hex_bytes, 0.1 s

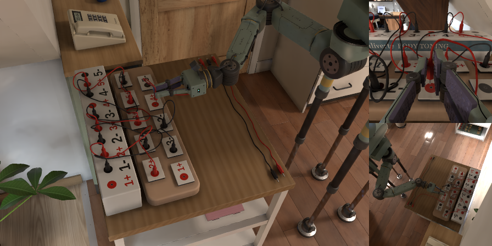R -50 825 861, -94 10 -33, -33 0 95, 10. Base. Camera 920, 3 75 66, 100 -4 0

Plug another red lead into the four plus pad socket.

7EC8087FC8078137FFFFF800800800
